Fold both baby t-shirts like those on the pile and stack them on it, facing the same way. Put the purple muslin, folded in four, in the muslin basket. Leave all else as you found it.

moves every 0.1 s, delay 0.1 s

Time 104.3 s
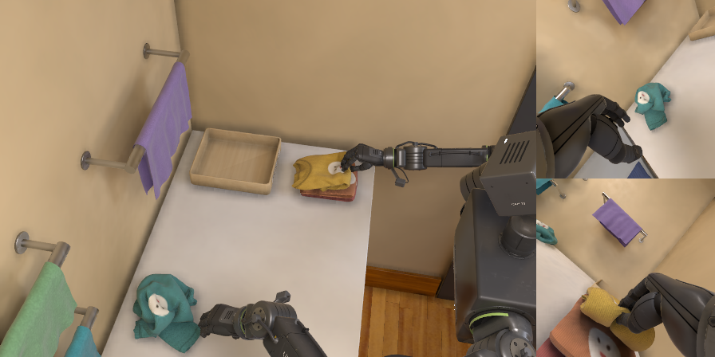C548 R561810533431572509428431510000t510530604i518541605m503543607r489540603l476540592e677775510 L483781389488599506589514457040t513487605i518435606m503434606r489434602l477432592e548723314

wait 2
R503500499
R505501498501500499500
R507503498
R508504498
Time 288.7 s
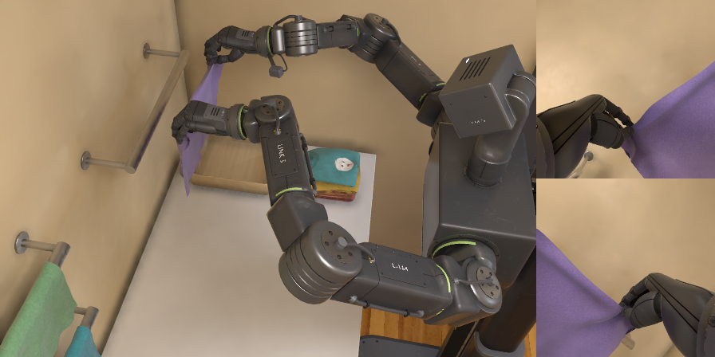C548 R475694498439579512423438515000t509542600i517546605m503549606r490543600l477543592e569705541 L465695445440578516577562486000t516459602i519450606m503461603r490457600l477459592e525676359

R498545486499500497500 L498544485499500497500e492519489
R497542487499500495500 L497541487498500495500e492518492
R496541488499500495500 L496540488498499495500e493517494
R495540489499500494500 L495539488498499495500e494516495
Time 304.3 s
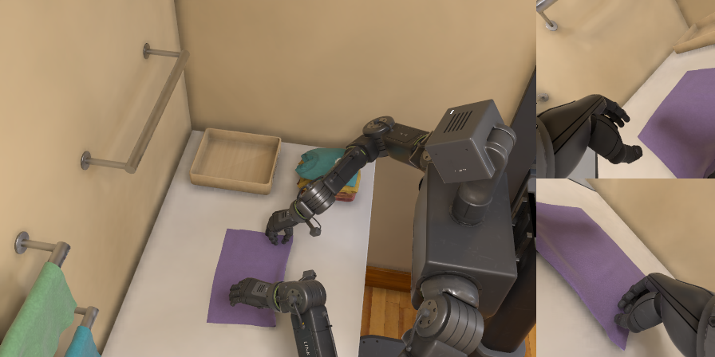C548 R514827480500600500400500501008t512529605i518550605m503550605r490551602l476552591e586782538 L495801419476596514587528460040t513487605i517434605m503435605r490434602l477433592e547795337

R506499499
R504499499
hold
hold
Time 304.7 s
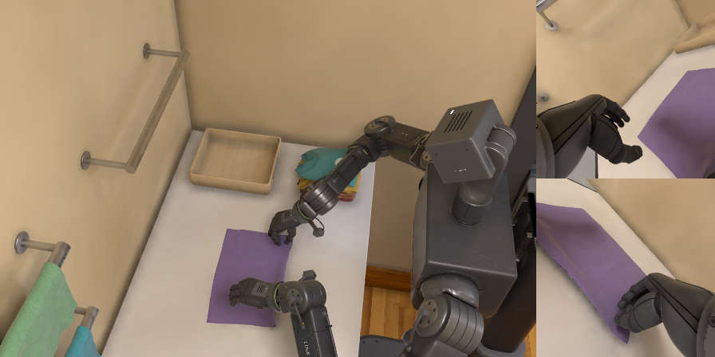C548 R515827480500600500400500501008t512529605i518550605m503550605r490551602l476552591e587782539 L495801419476596514587528460040t513487605i517434605m503435605r490434602l477433592e547795337

hold
R501500500
R500502500
R500502500501500500500
R500502499
R501501499
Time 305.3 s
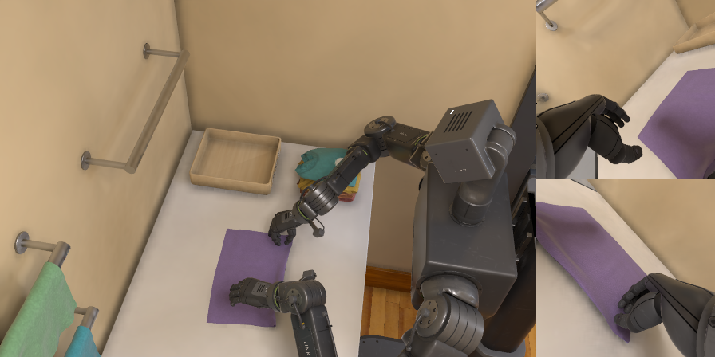C548 R515828480500600500400500501008t512529605i518550605m503550605r490551602l476552591e587782538 L495801419476596514587528460040t513487605i517434605m503435605r490434602l477433592e547795337

R502500499
R504499499
R505499499
R506499499
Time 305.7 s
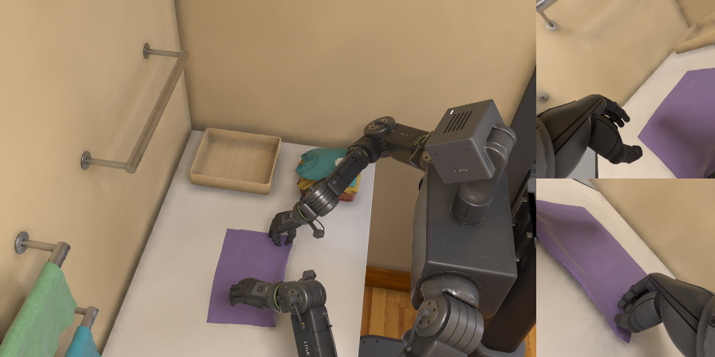C548 R516828479500600501400500501008t512529605i518550605m503550605r490551602l476552591e587782538 L495801419476596514587528460040t513487605i517434605m503435605r490434602l477433592e547795337

R507500499
R508500498
R509500498
hold
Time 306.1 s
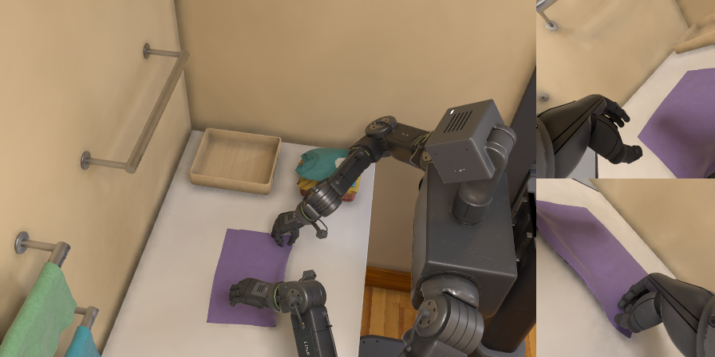C548 R518828479500600500400500501008t512529605i518550605m503550605r490551602l476552591e588782539 L495801419476596514587528460040t513487605i517434605m503435605r490434602l477433592e547795337

hold
hold
hold
R503499499
R505499499
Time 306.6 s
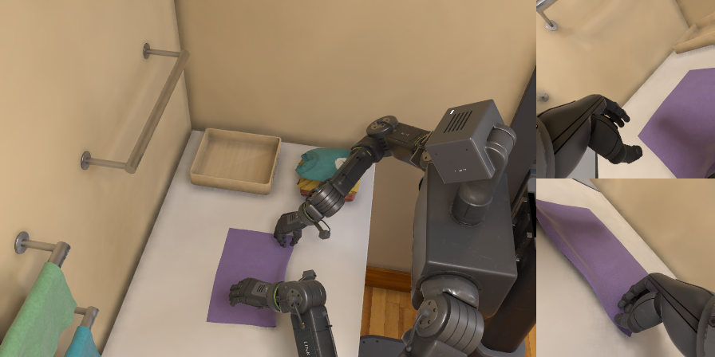C548 R519828479500600500400500501008t512529605i518550605m503550605r490551602l476552591e589782539 L495801419476596514587528460040t513487605i517434605m503435605r490434602l477433592e547795337

R506499499
R505500498
R505500498
R505500498
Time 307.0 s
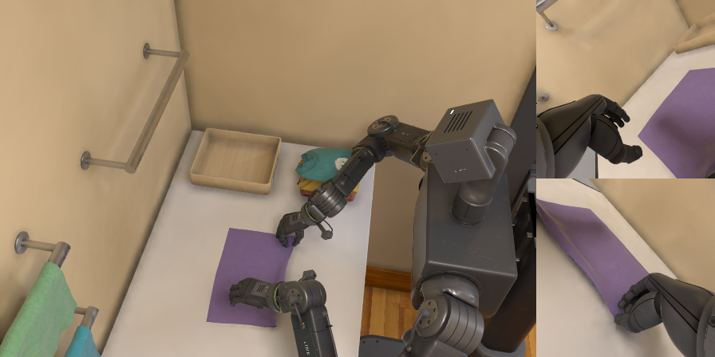C548 R521828478500600501400500501008t512529605i518550605m503550605r490551602l476552591e590782539 L495801419476596514587528460040t513487605i517434605m503435605r490434602l477433592e547795337

R506499498
R506499498499500500500
R506499498
R506500498
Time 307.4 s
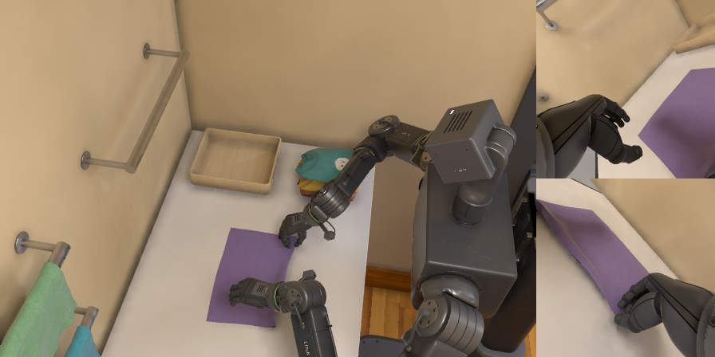C548 R522828478500600500400500501008t512529605i518550605m503550605r490551602l476552591e591782540 L495801419476596514587528460040t513487605i517434605m503435605r490434602l477433592e547795337

R506500499
R505500499
R504499499
hold
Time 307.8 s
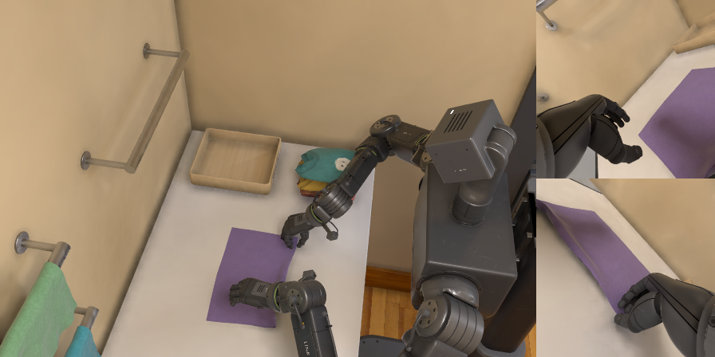C548 R524828478500600500400500501008t512529605i518550605m503550605r490551602l476552591e591782540 L495801419476596514587528460040t513487605i517434605m503435605r490434602l477433592e547795337

hold
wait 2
R500495500e497494501 L501495499e499496501
R500488500e497486501 L501488499e499488501
R501478499e498479501 L501478500e498480501
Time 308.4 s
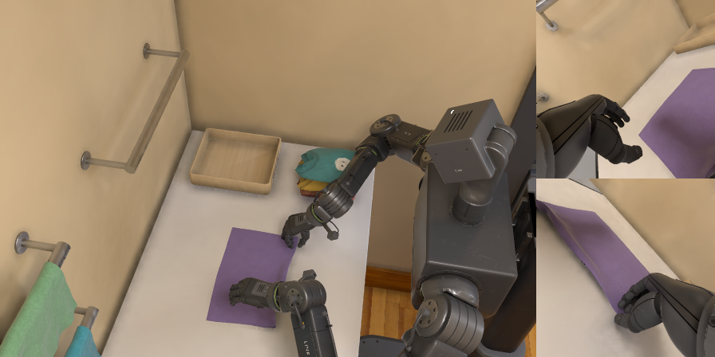C548 R524827478500600500400500501008t512529605i518550605m503550605r490551602l476552591e591780540 L495799419476596514587528460040t513487605i517434605m503435605r490434602l477433592e547794337

R501471499e499475500 L501471500e497475502
R501470499e499474500 L501470500e498474502
R501471500e499474500 L501471499e498474501
R501475500e499475500 L501474499e499475500
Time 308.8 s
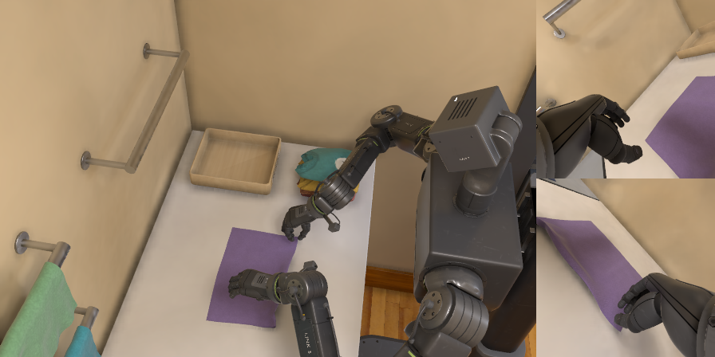C548 R524817477500600500400500501008t512529605i518550605m503550605r490551602l476552591e591771540 L495789419476596514587528460040t513487605i517434605m503435605r490434602l477433592e546785337

R501476500e500476500 L501476499e500476500
R501476499e500476499 L501476500e500476501
R501476499e500476499 L501477500e501475501
R501481499e500478499 L501481500e502477500
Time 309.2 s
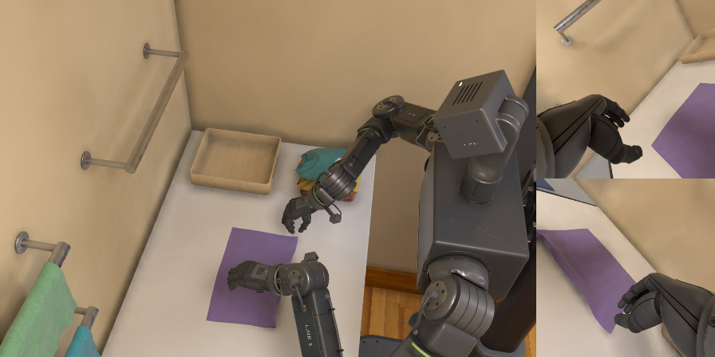C548 R524808477500600500400500501008t512529605i518550605m503550605r490551602l476552591e591763540 L495781419476596514587528460040t513487605i517434605m503435605r490434602l477433592e546776337

Le502486499
hold
hold
R500499500
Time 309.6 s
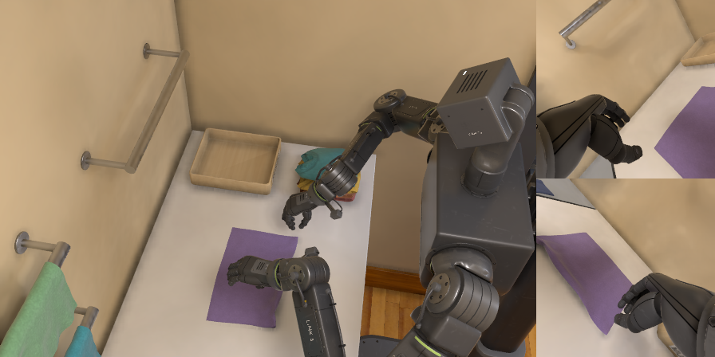C548 R524806477500600500400500501008t512529605i518550605m503550605r490551602l476552591e591759540 L495779419476596514587528460040t513487605i517434605m503435605r490434602l477433592e547773337

hold
hold
R493499501t500497500i500503500m500503500r500502500l500503500 L497505502499499499500t500496500i500504500m500503500r500503500l500504500
R484499502500501500500t500494500i500506500m500506500r500506500l500506500 L492511505499499498500t500490500i500509500m500509500r500509500l500505500
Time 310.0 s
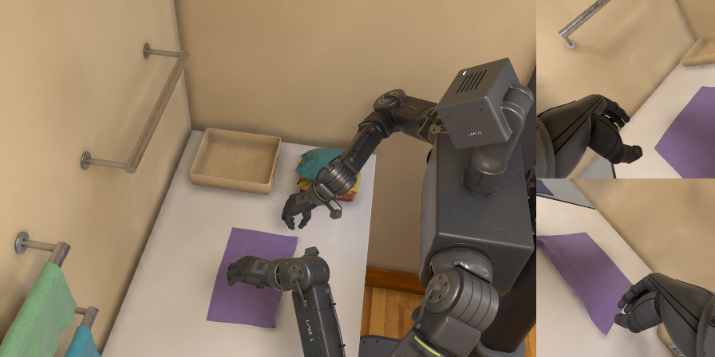C548 R524806478500600500400500501010t512528605i518550605m503551605r490551602l476553591e591759540 L494779419476596513587528460039t513486605i517435605m503435605r490435602l477434592e547773337

R476500504 L488516508498498497500t500495500i500502500m500501500r500506500l500505500
R471500504500502501500 L486519510498498497500t501485497i500507499m500504499r500506500l500506500
R470501505500502501500r500501500 L485520511498497497500t500497500i500505500m500504500l500504500
R468501505500502501500 L484522511498497496500t499498500r500503500l500504500
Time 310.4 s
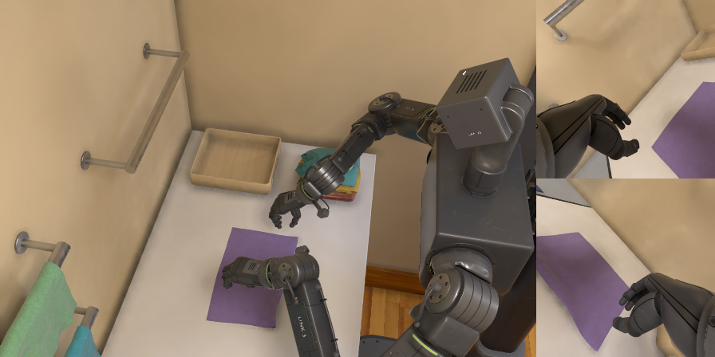C548 R514806479500600499400500503020t512523605i518556605m503556606r490556602l476558591e586761538 L489786422479597510589523462019t513474603i517443605m503441605r490443602l477441592e545775342

R468501505501502500500 L484523511498496496500t499504501i500501500m500502500
R467502504501503500500 L484525511498496496500t501489497i500506498m500502499
R468503504 L483526511497496496500t500500501i500501500m500501500
R469504505500503501500 L483526511497496495500t500494499i500504500m500502500
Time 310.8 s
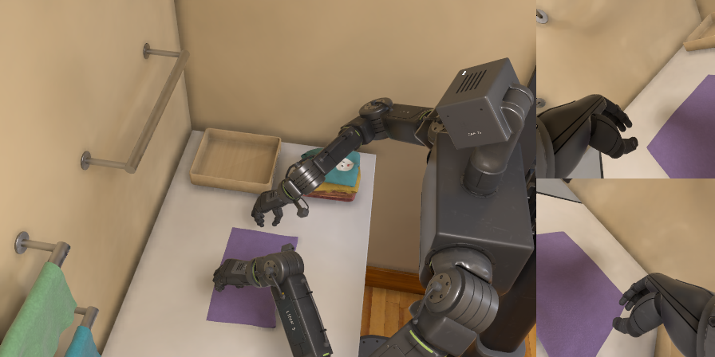C548 R502807481501600500400501506020t512523605i518556605m503556606r490556602l476558591e579762533 L483795426485599507592517465012t513471603i517448604m503445605r490444602l477443592e543777349

R470504505500503501500e482500489 L484526510497496495500t499505501i500497501m500501501
R472505504500503501500 L485526510498496495500
R474506503 L485526509498497496500
R477507503500502501500 L486526508498497496500
